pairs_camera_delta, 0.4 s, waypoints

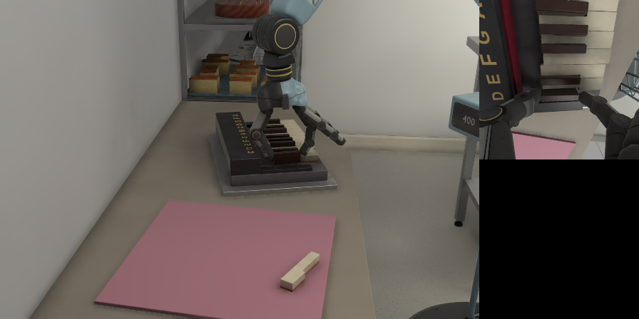R 111 -26 1428, 11 91 39, 99 -14 5, 61, tips 0 -42 175, 30 126 156, 0 42 179, -30 127 155. Base. Camera 610, 0 -92 -39

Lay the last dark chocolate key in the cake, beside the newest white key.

position x=+0 y=+1 z=+4 rotation rx=+0.0 ry=+0.0 rz=+0.1 grip=-14 thumb thumb_x=+0 thumb_y=+4 thumb_z=-1 index index_x=+0 index_y=+0 index_z=+0 middle middle_x=+0 middle_y=-5 middle_z=-1 ring ring_x=+0 ring_y=+0 ring_z=+0 | base forward=+0 left=+0 turn_left=+0.0
